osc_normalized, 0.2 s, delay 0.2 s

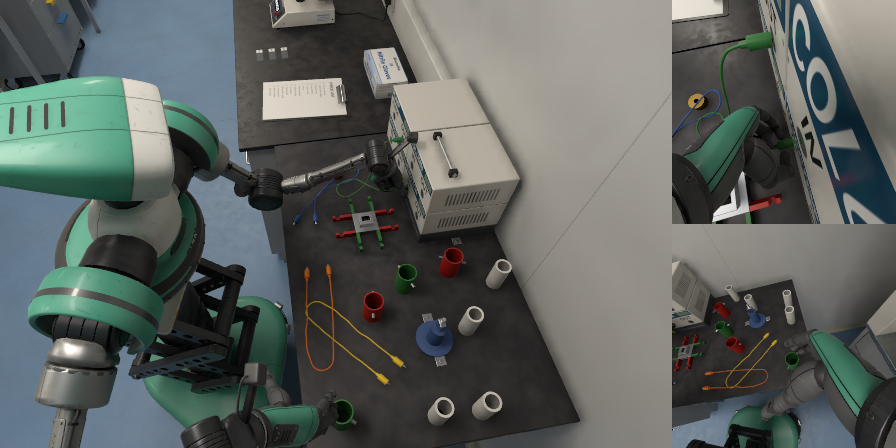R 391 -271 267, -11 67 -73, 94 -16 -29, 96, tips 15 -12 123, 21 106 124, 4 106 125, -13 107 122, -28 104 102. L 593 348 59, 55 -21 -81, 30 -85 43, 9, tips 15 -30 106, 18 -64 108, 7 -44 64, -10 -42 56, -23 -42 51. Base. Camera 474 -457 1016, -6 58 -82, 100 9 -1

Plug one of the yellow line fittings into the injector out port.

[0.000, 0.000, 0.000, 0.000, 0.000, 0.000, -1.00, 0.000, 0.000, 0.000, 0.000, 0.000, 0.000, 0.000, 0.000, 0.000, 0.000, 0.000, 0.000, 0.000, 0.000, 0.000, -0.019, 0.008, 0.039, 0.000, 0.000, 0.000, 0.73, 0.002, 0.006, -0.001, -0.006, -0.005, 0.000, 0.000, -0.001, 0.011, 0.000, 0.013, 0.011, 0.002, -0.001, 0.008, 0.000, 0.000, 0.000]
